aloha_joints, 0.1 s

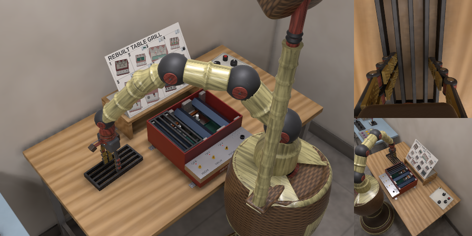R joints -27 44 33 65 0 38 121, 630 310 35, 0 -1 -100, -100 6 0, 59. Torso joints 293. Base. Camera -389 1013 1503, 48 -53 -70, -74 -67 0
[-0.478, 0.762, 0.577, 1.137, -0.005, 0.665, 2.108, 0.45, 0.293, 0.000, 0.000, 0.000]

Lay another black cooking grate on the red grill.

[-0.478, 0.755, 0.576, 1.141, -0.005, 0.670, 2.107, 0.37, 0.293, 0.000, 0.000, 0.000]
